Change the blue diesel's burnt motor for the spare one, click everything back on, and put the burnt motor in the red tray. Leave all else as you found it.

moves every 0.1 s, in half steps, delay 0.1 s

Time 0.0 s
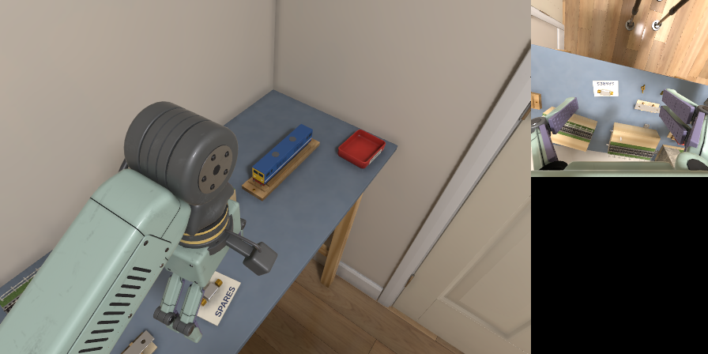C547 R485610301500600500457500410120e447592232

hold
B500499499
B500495498
B501489496
B502483494
B502478491
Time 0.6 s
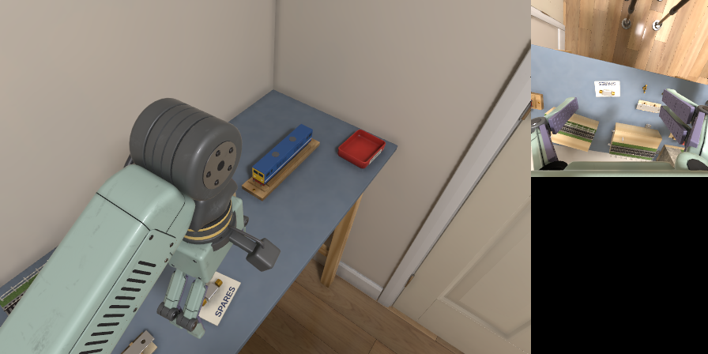C547 R487610304500600500456500410120e449592236

B502474490
B502470488
B503466486
B503463485
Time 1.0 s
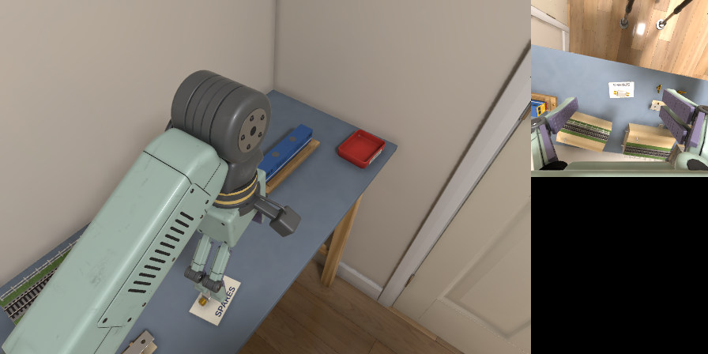C547 R494610318500600500454500411120e455592252

B503460484
B503457483
B504456482
B504455482
